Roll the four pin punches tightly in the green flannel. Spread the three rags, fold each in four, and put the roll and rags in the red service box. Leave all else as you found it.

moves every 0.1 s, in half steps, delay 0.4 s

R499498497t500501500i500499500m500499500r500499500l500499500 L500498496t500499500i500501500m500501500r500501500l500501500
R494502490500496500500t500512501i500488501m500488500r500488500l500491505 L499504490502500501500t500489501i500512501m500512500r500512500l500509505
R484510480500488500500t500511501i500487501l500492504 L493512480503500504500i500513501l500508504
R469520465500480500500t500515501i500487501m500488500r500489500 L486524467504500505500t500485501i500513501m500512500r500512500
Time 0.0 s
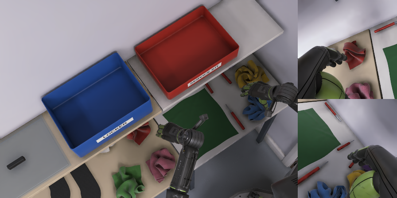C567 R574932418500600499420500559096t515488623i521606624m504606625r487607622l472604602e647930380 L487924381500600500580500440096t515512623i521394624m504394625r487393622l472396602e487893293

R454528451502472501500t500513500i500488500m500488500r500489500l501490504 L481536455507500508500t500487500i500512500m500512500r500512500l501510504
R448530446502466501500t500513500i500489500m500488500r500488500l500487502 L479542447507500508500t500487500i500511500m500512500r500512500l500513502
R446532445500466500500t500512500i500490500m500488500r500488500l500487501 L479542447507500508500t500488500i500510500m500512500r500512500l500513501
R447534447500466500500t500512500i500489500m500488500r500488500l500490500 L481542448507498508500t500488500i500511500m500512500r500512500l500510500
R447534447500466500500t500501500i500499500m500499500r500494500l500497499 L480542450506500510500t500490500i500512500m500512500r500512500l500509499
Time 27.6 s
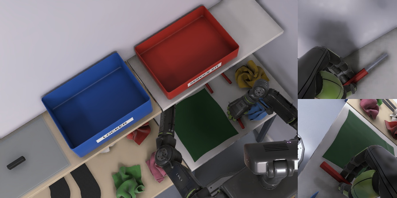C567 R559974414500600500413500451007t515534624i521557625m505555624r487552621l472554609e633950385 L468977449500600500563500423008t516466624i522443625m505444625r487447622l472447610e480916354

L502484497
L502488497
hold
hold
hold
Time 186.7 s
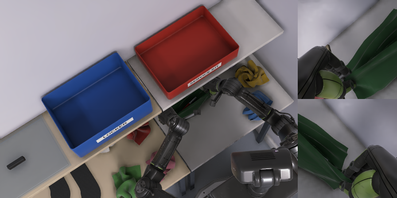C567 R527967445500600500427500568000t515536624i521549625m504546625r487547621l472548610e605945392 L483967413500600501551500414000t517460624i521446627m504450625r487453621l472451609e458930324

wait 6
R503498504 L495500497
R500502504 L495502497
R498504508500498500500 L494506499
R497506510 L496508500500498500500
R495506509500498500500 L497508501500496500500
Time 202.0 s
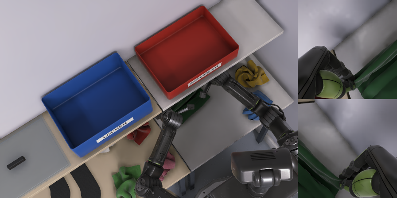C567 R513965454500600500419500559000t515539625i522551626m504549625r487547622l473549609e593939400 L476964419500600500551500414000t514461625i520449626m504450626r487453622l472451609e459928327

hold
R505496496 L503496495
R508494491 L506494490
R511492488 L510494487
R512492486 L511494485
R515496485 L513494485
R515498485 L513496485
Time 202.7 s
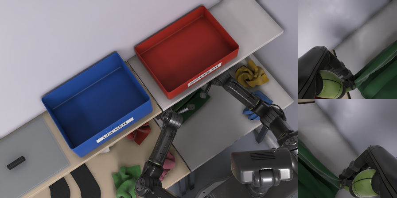C567 R514965453500600500419500559000t515539625i522551626m504549625r487547622l473549609e593939400 L477964418500600500551500414000t514461625i520449626m504450626r487453622l472451609e459928327

R513498485 L513500485
R513500485 L512502484
R513500485 L512498484e497498498
R513498485502502501500 L512498484
R513500485 L512498484
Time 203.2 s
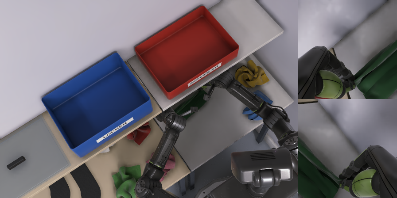C567 R517964450500600500419500559000t515539625i522551626m504549625r487547622l473549609e597941398 L480963415500600500551500414000t514461625i520449626m504450626r487453622l472451609e459929325

R513502485500500500500 L512502484
R513504485 L513504485
R512504486 L513504485
R511502488 L510504487
R509502491 L506502490
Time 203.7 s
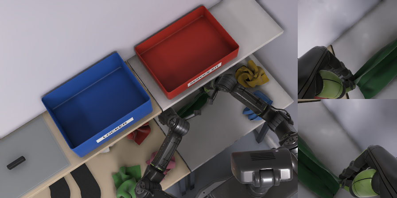C567 R521965446500600500420499559000t515539625i522551626m504549625r487547622l473549609e601943396 L484963411500600500551500414000t514461625i520449626m504450626r487453622l472451609e458930324

hold
R502498497
hold
hold
hold
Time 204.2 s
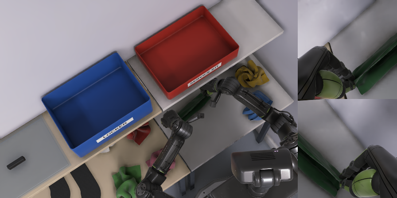C567 R524966443500600500419500559000t515539625i522551626m504549625r487547622l473549609e604944393 L486965408500600500551500414000t514461625i520449626m504450626r487453622l472451609e459932322

R496496503 L497496501
R492492507502500501500 L493494505502500501500
R489490512503500502500 L487490511503500502500
R485488515503498504500 L482488515503500504500
R484492516504498505500 L484492516504500505500
R484496516506500506500 L484496516507500504500
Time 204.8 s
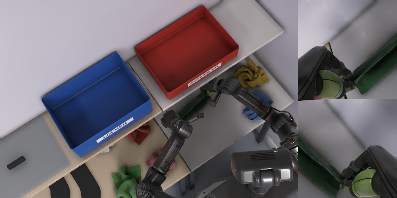C567 R523966443500600500419500559000t515539625i522551626m504549625r487547622l473549609e604944394 L486964409500600500551500414000t514461625i520449626m504450626r487453622l472451609e459932322

R484500516505500507500 L485500515507500504500
R485500515505500507500 L483502514507500504500
R487502515505500507500 L483504514509500505500
R487504515506500506500 L484506512509500505500
R488506514506500506500 L486506513507500504500
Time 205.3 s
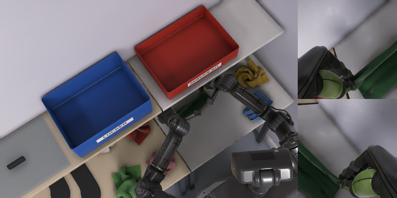C567 R519965448496600503419495559000t515539625i522551626m504549625r487547622l473549609e601943395 L482963413497600504551504414000t514461625i520449626m504450626r487453622l472451609e458930323

R486506513506500506500 L486506513507500504500
R488508514503500506500 L487508511507500504500
R489508512503500506500 L488510509505500503500
R490510510504500505500 L488512509505500503500
R491512509 L491512509505500503500
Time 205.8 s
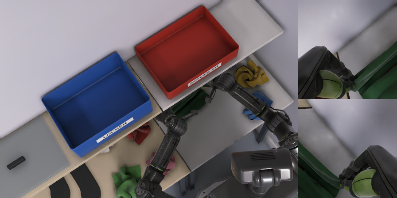C567 R515966452490599508420487558000t515539625i522551626m504549625r487547622l473549609e599943395 L477965418493599510551512415000t514461625i520448626m504450626r487453622l472451609e458931323

R492514507503500502500 L492514507
R493514508 L492514507
R493514508501500503500 L492514507502500501500e500498504
R492514507501500503500 L492514507503500502500e501498503
R492514507 L492514507
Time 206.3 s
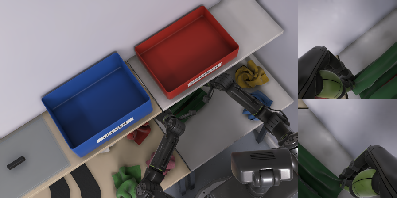C567 R511970456486598511420482558000t515539625i522551626m504549625r487547622l473549609e597944394 L474968422490598516550518415000t514461625i520448626m504450626r487453622l472451609e459932322

R494514506 L495516504498500499500
R496512503497500496500 L499514502495500497500
R497510501495500493500 L499510502493500496500
R498506499497500494500 L500506500495500497500
R499506497497500496500 L498504499497500498500
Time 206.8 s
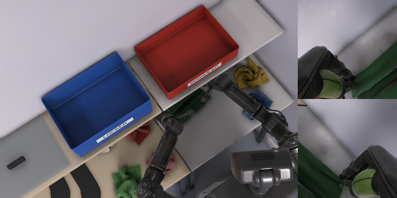C567 R509974459484598512421480558000t515539625i522551626m504549625r487547622l473549609e595944394 L471973424490598517550520416000t514461625i520448626m504450626r487453622l472451609e460932323

R501502498499500497500
R501498498 L501498498498500499500
hold
hold
R498498499498500499500 L497498501
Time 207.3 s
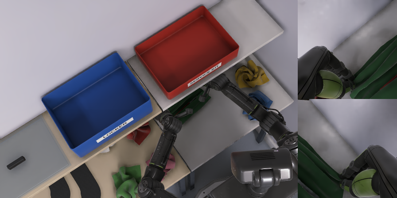C567 R508977459488599509420485558000t515539625i522551626m504549625r487547622l473549609e593943395 L471976424492599512551514415000t514461625i520448626m504450626r487453622l472451609e461932325

R496498503 L495498502498500499500
R495498504498500499500 L493498505
R494498506497500496500 L492498507497500496500
R493498508496500495500 L492498509497500496500
R493496508497500496500 L491498509497500498500
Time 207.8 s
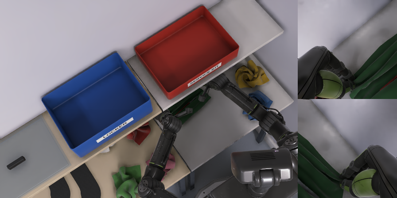C567 R508977459489599508420487558000t515539625i522551626m504549625r487547622l473549609e592942396 L471976425493599511551513415000t514461625i520448626m504451626r487453622l472451609e461931325

R493498505497500496500 L491498509497500498500
R493498505497500496500 L491498509497500496500
R495498504 L493498505
R496496503498500499500 L496498503498500499500
hold
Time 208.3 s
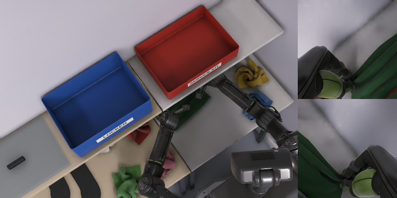C567 R507978461492600505419490558000t515539625i522551626m504549625r487547622l473549609e589940398 L469976427495600508551510415000t514461625i520448626m504451626r487453622l472451609e461930328

R500498500
hold
hold
R501496498501500498500 L498496499
R501494498t503522490i498488495m500498498r500505500l499504500 L498494499t503478491i500512495m500504497r500496501l499496501
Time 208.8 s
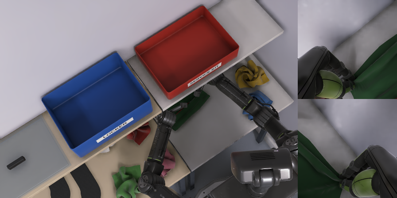C567 R505978463494600503419493559000t515539625i522551626m504549625r487547622l473549609e586938400 L467976429497600506551507414000t514461625i520448626m504451626r487453622l472451609e462928330

R499492497t501504497i499502499m500508500r499513500l499510501 L501492498498500499500t501496497i501498499m500493499r500492500l499490501
R501492498499500497500t500491499i499512500m500513500r500515501l500516500 L501492498t500509499i501487500m500486499r500481502l500484500
Rt501488500i500514500m500514501r501509500l500513500 Lt500512500i500487499m500486500r500486500
Rt501487501i500513499m500511501r501508500l501507499 Lt500514501i500488499m500489500l501494499
Rt500494500i500505499m500504500l500504500 Lt500506501i500496500m500496501l500496500
Rt500499500i500500499 Lm500499500r500499499l500497500
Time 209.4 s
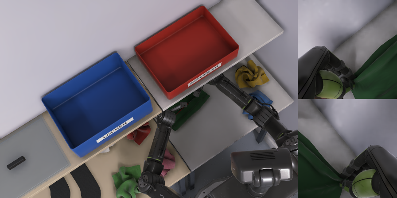C567 R505977463495600504419494559000t514540624i521554626m504554625r487554622l472555610e586938400 L467976429497600505551506414000t515459624i521446626m504447625r487447622l472445610e462928330

R499496497t500498500i500501500m500502500r500505500l500505500 Lt500505500i500495500m500495500r500493499l500491500
R499492497 L501490498498500499500t500517500i500483500m500484500r501486500l500482500
R501486498 L502484497497500498500t500526500i500474500m500479501r501479501l500475499
R503480499499500497500 L506476497495500497500m500481500
R504476497497500496500 L509472496495498497500m500487499r500486500
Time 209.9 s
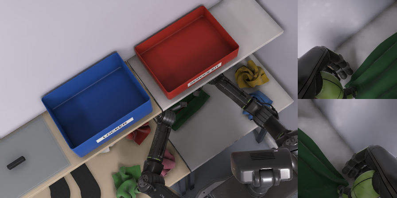C567 R505977463496600503419495559022t515528624i521566625m504565625r488565622l472567609e585937400 L467975429497600505551506414023t515472625i521434626m504434625r487435622l472433609e462928330

R508474498497500496500 L518470496497496498500l501498499
R514476499497498498500 L528476495497496498500m500497500l500498499
R518478501497496498500 L538482494498494499500
R523482504499496497500 L545486493498492499500e514498517
R528482507500496500500 L552488493500492500500
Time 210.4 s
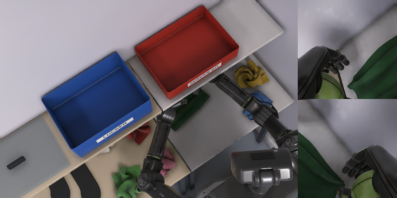C567 R506972463498600502419497559026t515526624i521567625m504568625r488569622l472570609e585936401 L469970429499600502552502415074t515498625i521408626m504410625r488411622l472409608e461926332

R534484505500494500500 L552488493500492500500
R537484507500492500500 L555492492500492500500
R537486507500492500500 L552496493499492502500
R538488505500494500500 L551500492500492500500
R538488505500494500500 L549506491500490500500
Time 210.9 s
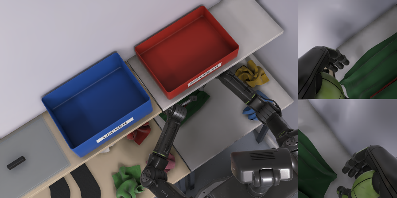C567 R512968464499600500417499556026t515526624i521567625m504568625r488569622l472570609e588935404 L480966427500600500558500418076t515499625i521408626m504408625r488408622l473410609e464926335

R537488503500492500500 L542512491500492500500
R538490501500492500500 L536518493500494500500
R537492500500492500500 L524520495500494500500
R538494498501490498500 L515520494
R530496496499492497500 L506516497
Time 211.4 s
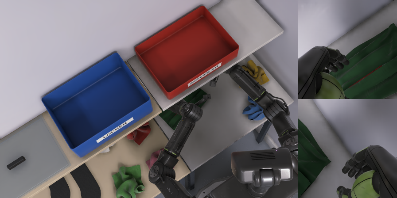C567 R521965466499600501414499551026t515526624i521567625m504568625r488569622l472570609e596934405 L493966426500600500564500423076t515499625i521408626m504408626r488408622l473410609e472929339

R521496496500494500500 L502512497
R511496497 L499506497
hold
hold
hold
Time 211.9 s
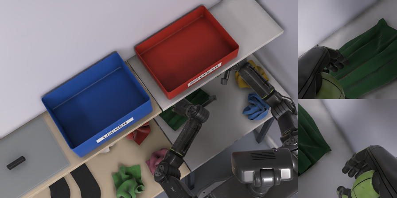C567 R531964467500600500410500544026t515526624i521567625m504568625r488569622l472570609e604934406 L500972425500600500567500426076t515499625i521408626m504408626r488408622l473410609e477931339

hold
hold
R498498495 L499496497
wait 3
L497500498t500504500i500496500m500496500r500495499l499493497
L495504502
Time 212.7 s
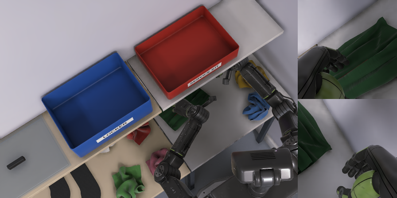C567 R533964466499600501409499542026t515526624i521567625m504568625r488569622l472570609e605934405 L500973425500600500567500425076t515499625i521408626m504408626r488408622l473410609e478932339

L494506503502498501500
L495506502r500498500
L496508500502500501500
L497508501
L498508499
L499506497
L499504497
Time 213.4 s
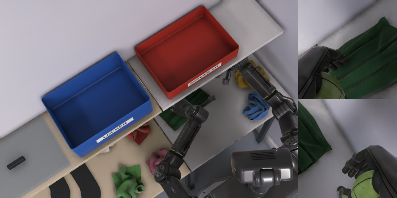C567 R533964466499600501409499542026t515526624i521567625m504568625r488569622l472570609e605934405 L498974426499600501567501426084t515503625i521404626m504404626r488403621l473406608e478932339

hold
hold
hold
hold
L499500497
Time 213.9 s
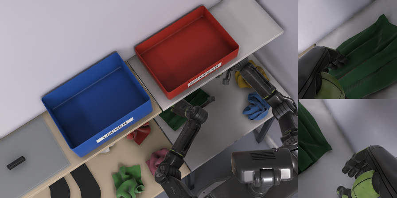C567 R533964466499600501409499542026t515526624i521567625m504568625r488569622l472570609e605934405 L498977426499600501567502426084t515503625i521404626m504404626r488403621l473406607e478933339

L499502497
L499502497
L499502497
L499504497m500499500
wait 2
Lt500489500i500511500m500512500r500512500l500512502
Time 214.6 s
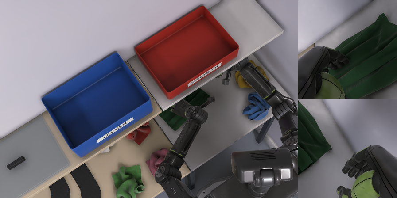C567 R533964466499600501409499542026t515526624i521567625m504568625r488569622l472570609e605934405 L498977426499600501567502426084t515503625i521404626m504404625r488403621l473406607e478933339

L500502496
L503502495t500489500i500511500m500512500r500512500
L501504494t500489500i500504500
L501502494t501490500i500505500m500505500r500505500
L501502494t501496500m500505500r500504500
L501504494t501496500i500504500
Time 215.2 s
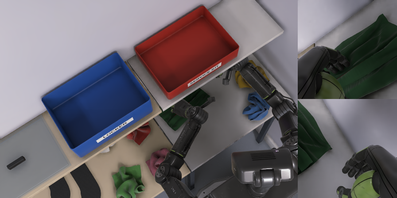C567 R533964466499600501409499542026t515526624i521567625m504568625r488569622l472570609e605934405 L498977426499600501567502426070t515498625i521412626m504412625r488412621l473416610e478933339

L501504494t501500500i499500500m501500500r500503500l500501500
L502502492t501495500i500503500m500501500r500505500l500504500
L502502492t501491500i500505500m500502500
L502504492t501490499i500506499m500504499
L502504492i500506499r500501500l500502500
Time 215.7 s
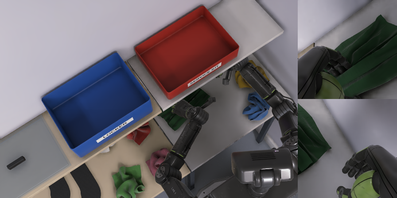C567 R533964466499600501409499542026t515526624i521567625m504568625r488569622l472570609e605934405 L499977426499600501567502426055t514489624i521418626m504420625r488420621l473418610e479933338

Lm500503500l500503500
L501502494m500504500
Lt500495500i500505500
L501502494t500496500i500504500m500503500
Lt500497500
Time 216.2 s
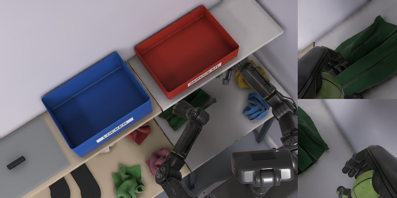C567 R533964466499600501409499542026t515526624i521567625m504568625r488569622l472570609e605934405 L500977425499600501567501426050t515485624i521420625m504420625r488423622l473423609e479934338

L501504494t500498500i500503500
hold
Lt500499500
Li500503500
Lm500502500
Lt500499500
hold
Li500502500
Lt500496500i500504500m500503500
L501506494t500491499i500507499m500504499
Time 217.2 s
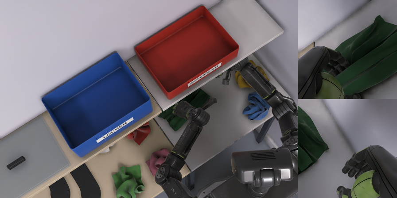C567 R533964466499600501409499542026t515526624i521567625m504568625r488569622l472570609e605934405 L500977424499600502567502426050t515486624i521420626m504420625r488423622l473425609e479934337

Lt500490499m500505499r500501500
hold
L501506494502500501500i500507499
L501504494504500505500
L502504492506500506500
L502504492505500507500
L504504493507500508500
L504504493508502507500r500501500
L503504490508502507500
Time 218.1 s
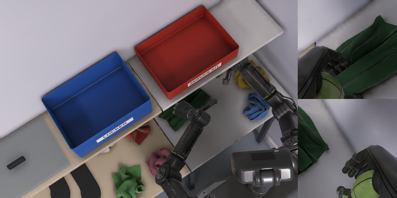C567 R533964466499600501409499542026t515526624i521567625m504568625r488569622l472570609e605934405 L500977424497600504567504426050t515485624i521420625m504421625r488423622l473425609e479934337

L503504490507500508500r500501500
L503504490507500508500l500501500
L502504492506500506500t500491500i499507500m500505500r500501500
L502506492506500506500r500501500l500502500
L503506490506500506500t500492499i500507499
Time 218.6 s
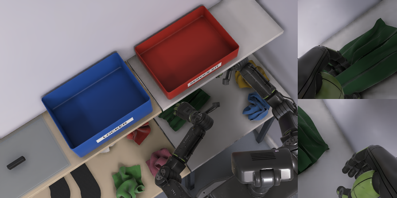C567 R533964466499600501409499542026t515526624i521567625m504568625r488569622l472570609e605934405 L501977424492599510566513426047t515483624i521421625m504421625r488424622l473425609e478935335

L502506492503500506500t501491499i500508499m500506499r500501500l500502500
L502508492504500505500r500501500
L501508494503500504500
Lr500501500l500501500
Lr500501500
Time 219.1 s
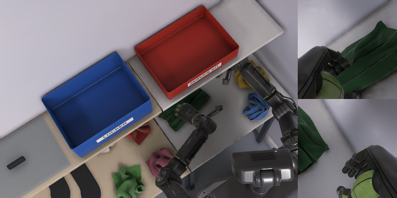C567 R533964466499600501409499542026t515526624i521567625m504568625r488569622l472570609e605934405 L501976423487598516565520427044t515481624i521422625m504422626r488425622l473427609e478937334

L498508495m501506499
Lr500501500
Lr500501500
hold
Li500508500r500501500
hold
Lt500492499i500508499m500507499r500501500
Lr500501500l500501500
hold
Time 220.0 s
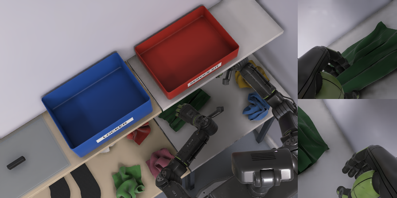C567 R533964466499600501409499542026t515526624i521567625m504568625r488569622l472570609e605934405 L502976422485597518565523427042t515480624i521423625m504422626r488427622l473428610e479937334

Lr500502500
L497508496t500493499i500507499m500505499r499500500l500499500
L497506498497500498500t500500499i500501500m500501499r500495500l500493500
L493506501495498497500t500507500i500495500m500495499r500490500l500487500
L492506502493498496500t500510500i500493500m500493499r500489500l501489500
L492506502492500493500t500510501i500493500m500493500
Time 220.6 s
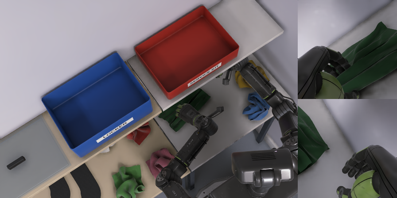C567 R533964466499600501409499542026t515526624i521567625m504568625r488569622l472570609e605934405 L502976422484597518565524428042t515480624i521423626m504423626r488428622l472429610e479937334

L492508502490500490500t500510501l500496499
L495510502486500488500t499510500m500499500
L496510500485500489500t499510500r500499500
L498510499487500490500i500501500l500499500
L498510499490500490500t499508500
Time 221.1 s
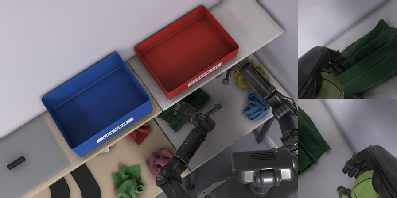C567 R533964466499600501409499542026t515526624i521567625m504568625r488569622l472570609e605934405 L501976424488598513566518427053t515485624i521417626m504417625r487417622l473417610e479936335

L500508496494502494500
hold
L500506496498500499500t500495500i500502500m500501500r500506500l500506500
Lt501488500i500505500m500502500
Lt501498500i500501500m500500501r500503500l500502500
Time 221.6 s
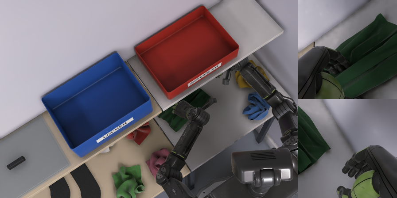C567 R533964466499600501409499542026t515526624i521567625m504568625r488569622l472570609e605934405 L500977425499600501567502426061t515492624i521416626m504416625r487416622l473414609e479934337

Lt501495500i500504500m500503500r500503500l500502500
Lt500495500i500505500m500504500r500504500l500503500
L501506494t500491500i500507500m500505500
Lt500491500i500507500m500504500r500503500l500503500
L502506492t501491499i500507499m500504500r500504500l500503500
Lt501490499i500507499m500504500l500504500
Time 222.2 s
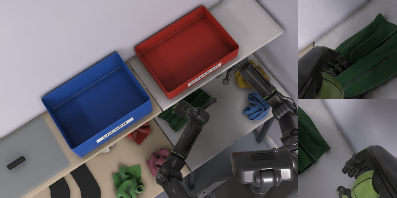C567 R533964466499600501409499542026t515526624i521567625m504568625r488569622l472570609e605934405 L500977425499600501567501426059t515491624i521417625m504417625r487420622l473418609e479934337

Lm500504500r500505499
L502504492m500504500
Lt500490499i499507500r500505499l500501500
L502506492m500504500
L502506492
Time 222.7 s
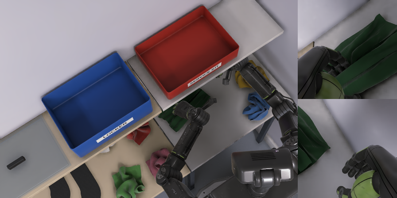C567 R533964466499600501409499542026t515526624i521567625m504568625r488569622l472570609e605934405 L500977424500600501567501426051t515487624i521421625m504421625r487423622l472424609e479934337

L502506492t499489499l500501500
Li500508499
hold
hold
hold
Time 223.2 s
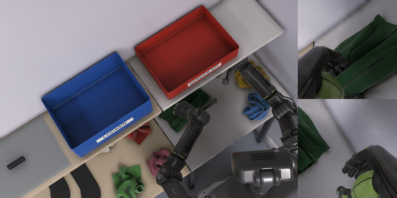C567 R533964466499600501409499542026t515526624i521567625m504568625r488569622l472570609e605934405 L500977424499600501567501426050t516487624i521422626m504422625r487425622l472426609e479935337

hold
L501504494r501505500
Lm500504499
L501506494
Lr500503499
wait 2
L501506494497500498500
L500506496493500496500r500502499
L498504495491500495500
L498504495492500493500
L500504496492500493500
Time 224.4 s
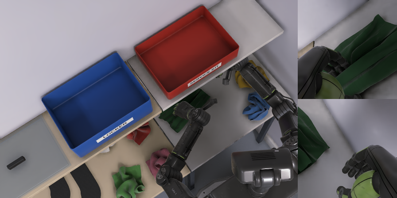C567 R533964466499600501409499542026t515526624i521567625m504568625r488569622l472570609e605934405 L501977424499600501567501426050t516487625i521422625m504423625r487425622l472427609e479935337

L500504496492500493500r500501500
L500504496492500493500
L500506496491500495500
L500506496491500495500
L498506495492502493500
